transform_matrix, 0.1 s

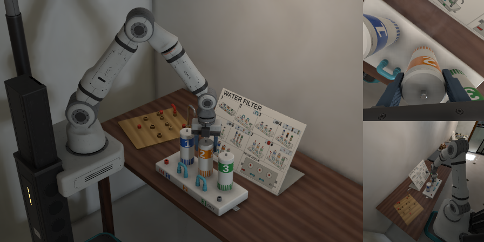R 407 -305 167, 1 0 -100, 66 -76 0, 59. Base. Camera -796 -1515 1375, 56 63 -54, 75 -67 0
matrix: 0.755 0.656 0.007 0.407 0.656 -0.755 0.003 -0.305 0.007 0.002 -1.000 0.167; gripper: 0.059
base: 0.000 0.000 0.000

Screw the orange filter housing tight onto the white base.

matrix: 0.970 0.242 -0.005 0.408 0.242 -0.970 0.002 -0.308 -0.005 -0.003 -1.000 0.167; gripper: 0.051
